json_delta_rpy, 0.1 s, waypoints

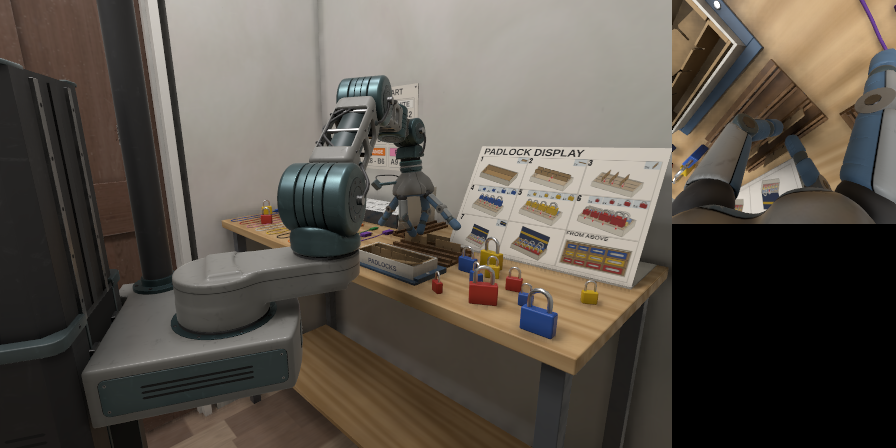R 563 350 873, 5 -11 -99, 90 44 0, 11, tips 0 -15 158, 124 0 138, 0 15 157, -124 0 138. Base. Camera 90 -569 1146, 25 94 -24, 96 -27 -4

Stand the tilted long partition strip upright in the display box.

{"arm": {"position": {"x": 0.7, "y": 0.0, "z": -12.5}, "rotation": {"roll": -0.4, "pitch": 0.0, "yaw": 0.1}, "thumb": {"thumb_x": 0.0, "thumb_y": -0.4, "thumb_z": 0.3}, "index": {"index_x": -0.1, "index_y": 0.0, "index_z": 0.1}, "middle": {"middle_x": 0.0, "middle_y": 0.4, "middle_z": 0.2}, "ring": {"ring_x": -0.8, "ring_y": 0.0, "ring_z": -0.6}}, "base": {"forward": 1.1, "left": 0.0, "turn_left": 0.0}}
